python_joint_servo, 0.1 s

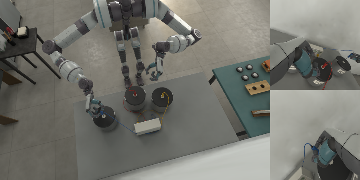R joints 60 73 -51 112 9 -30 148, 791 -360 266, 65 68 -34, 72 -70 -1, 1, tips 25 43 133, 27 73 135, 9 56 78. L joints 59 49 -41 138 35 -65 105, 606 35 297, 20 -78 -59, -97 -26 3, 18, tips 24 -31 133, 26 -85 135, 9 -54 93. Torso joints 494. Base. Camera 1167 -157 1305, -43 6 -90, 24 97 -5
right.servo_j([1.050, 1.267, -0.881, 1.960, 0.159, -0.526, 2.577])
right.gripper.move(0.001)
right.move_thumb(0.025, 0.043, 0.133)
right.move_index(0.027, 0.073, 0.135)
right.move_middle(0.009, 0.056, 0.078)
left.servo_j([1.024, 0.861, -0.717, 2.405, 0.608, -1.135, 1.830])
left.gripper.move(0.018)
left.move_thumb(0.024, -0.031, 0.133)
left.move_index(0.026, -0.085, 0.135)
left.move_middle(0.009, -0.054, 0.093)
torso.move(0.494)
base.move(0.000, 0.000, 0.000)

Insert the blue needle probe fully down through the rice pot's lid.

right.servo_j([1.004, 1.277, -0.856, 1.958, 0.120, -0.498, 2.630])
right.gripper.move(0.000)
right.move_thumb(0.026, 0.053, 0.129)
right.move_index(0.029, 0.062, 0.129)
right.move_middle(0.009, 0.055, 0.079)
left.move_thumb(0.025, -0.032, 0.133)
left.move_index(0.026, -0.086, 0.135)
